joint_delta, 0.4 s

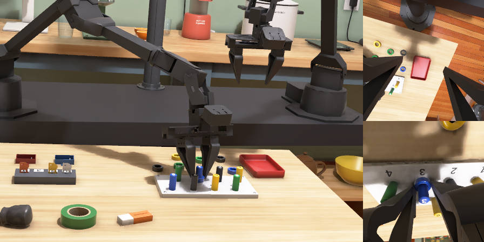R joints 46 51 54 -13 60 41, 512 -57 26, 31 5 -95, -17 99 -1, 24. L joints 51 21 73 2 88 47, 337 113 192, -6 2 -100, 7 100 2, 66. Camera 1632 -449 480, -92 28 -28, 27 96 9

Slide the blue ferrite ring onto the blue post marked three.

R500501502499496500515
